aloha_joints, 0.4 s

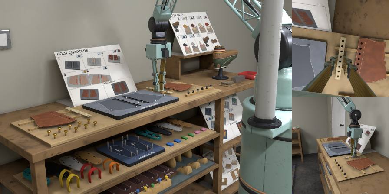R joints 19 50 92 1 38 -19, 836 -272 42, 0 1 -100, -1 -100 -1, 21. Torso joints 161. Camera -433 1061 477, 69 -67 -26, -70 -71 -2
[0.327, 0.871, 1.608, 0.009, 0.662, -0.328, 0.12, 0.161]

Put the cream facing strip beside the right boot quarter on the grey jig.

[0.313, 0.831, 1.627, 0.008, 0.683, -0.313, 0.09, 0.161]
